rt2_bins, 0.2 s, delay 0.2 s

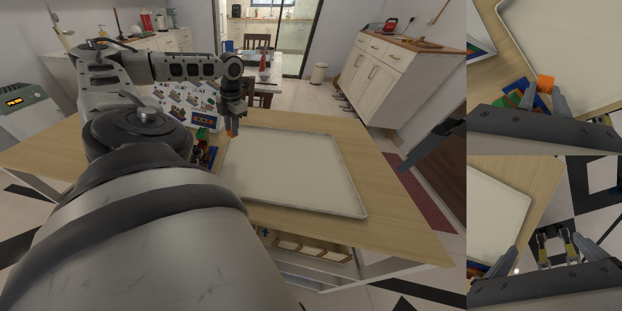R 403 27 263, 0 0 -100, 0 -100 0, 110. L 298 492 114, 0 0 -100, 17 -99 0, 31. Base. Head 62 44. Camera 79 72 447, 34 63 -70, 88 -47 0

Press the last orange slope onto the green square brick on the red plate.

0 128 128 128 128 128 128 0 120 132 140 128 128 60 252 128 128 128 128 128
